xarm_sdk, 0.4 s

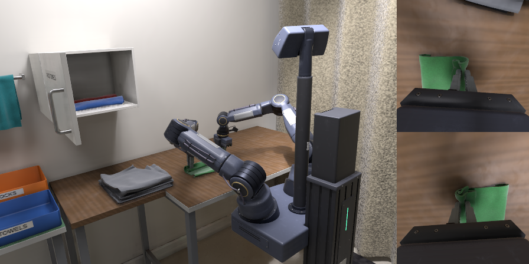R 576 -111 31, 10 -1 -100, -99 2 -10, 12. L 581 111 33, 10 0 -99, 99 -2 10, 10. Base. Camera -684 951 665, 78 -56 -28, -59 -80 -6
right.set_servo_cartesian([576.0, -110.8, 30.9, -174.4, -0.2, -91.1])
right.set_gripper_position(92)
left.set_servo_cartesian([580.8, 110.7, 33.2, 174.0, 0.0, 89.0])
left.set_gripper_position(78)
base.move(0.0, 0.0, 0.0)

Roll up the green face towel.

right.set_servo_cartesian([578.8, -111.3, 36.4, -161.1, -0.5, -90.7])
right.set_gripper_position(69)
left.set_servo_cartesian([582.0, 111.4, 38.0, 160.7, -0.2, 89.0])
left.set_gripper_position(66)
base.move(0.0, -0.1, 0.0)
